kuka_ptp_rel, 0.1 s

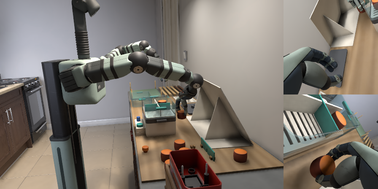R joints 106 5 38 51 9 -72 -116, 560 -38 101, 0 0 -100, -50 86 -1, 41, tips 13 12 105, 21 66 105, 5 66 105, -9 35 48. L joints 145 70 52 114 59 -12 -72, 473 299 218, 0 0 -100, -87 49 0, 16, tips 13 -25 104, 20 -54 105, 5 -53 105, -8 -34 55. Torso joints 753. Base. Camera 471 -1117 462, -10 97 -23, 99 9 -6

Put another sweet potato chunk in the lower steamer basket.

R: PTP_REL {A1 3.07, A2 1.47, A3 0.52, A4 1.95, A5 0.58, A6 -0.63, A7 1.50}
R: GRIP(26.6)
L: PTP_REL {A1 -0.01, A2 -0.05, A3 0.01, A4 0.00, A5 -0.01, A6 0.01, A7 0.05}
L: GRIP(16.4)
